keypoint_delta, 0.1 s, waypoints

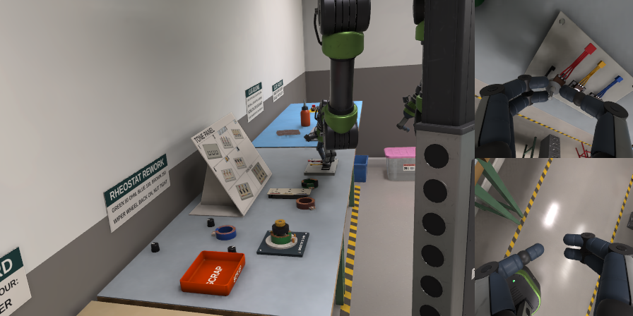R 712 462 1820, 12 87 48, 96 -23 17, 27, tips 0 -23 130, 12 21 131, -12 21 131. L 312 530 1681, 3 100 -1, -22 2 97, 13, tips 0 16 130, 12 -15 131, -12 -13 130. Base. Camera 572, -2 28 96, 100 9 0

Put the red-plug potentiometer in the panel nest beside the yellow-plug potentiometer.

R501500501494502498502500500t500500500i500500500m500500500 L496518510510501466506497491t500496499i500506496m500504497 B500500500
